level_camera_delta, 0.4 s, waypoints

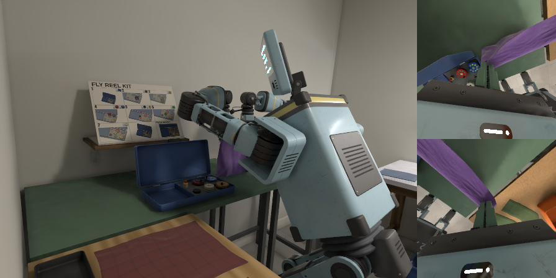R 218 220 1354, 1 100 1, -12 -1 99, 2. L 76 218 1244, 0 100 0, 100 0 -6, 3. Base. Camera 432, 1 18 98, 100 -5 0

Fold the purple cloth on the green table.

R531528456500500500501 L530528455500500500501 B500500500
